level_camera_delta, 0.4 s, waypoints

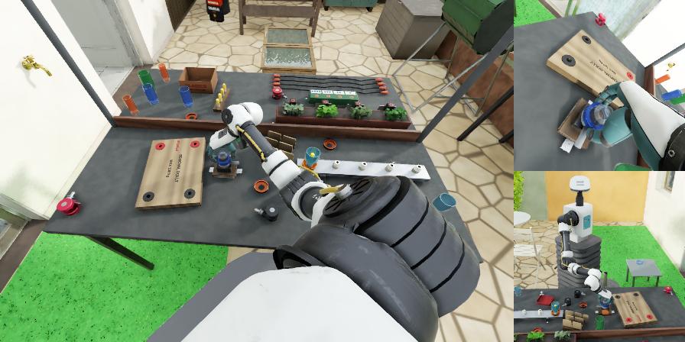R -129 647 526, 0 100 1, -100 0 -4, 47, tips 16 16 124, 24 78 125, 6 77 125, -10 43 56, -22 42 51. Base. Head -43 54. Camera 1530, 0 81 58, 100 0 0

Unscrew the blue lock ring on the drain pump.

R500500501499420500485t500517497i499492499m500491498r500501500l500500500 B500500500
